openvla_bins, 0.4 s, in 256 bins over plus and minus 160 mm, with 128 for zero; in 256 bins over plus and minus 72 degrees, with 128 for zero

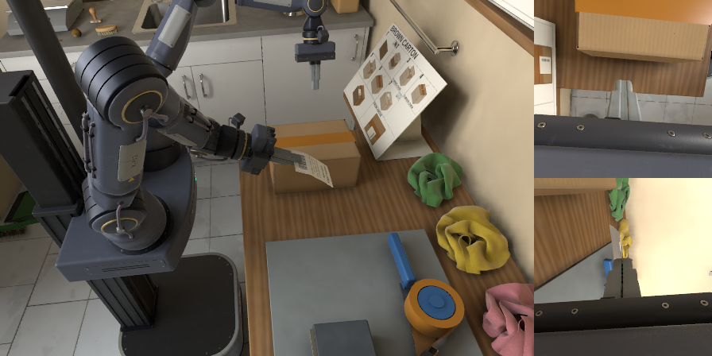R 67 -43 856, 92 22 31, 37 -68 -63, 0. L 145 -280 1089, 7 90 43, -100 9 -3, 0. Base. Camera 1657, -5 -71 -71

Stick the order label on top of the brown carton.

130 67 196 128 130 125 1 141 151 116 128 128 128 1 128 128 128
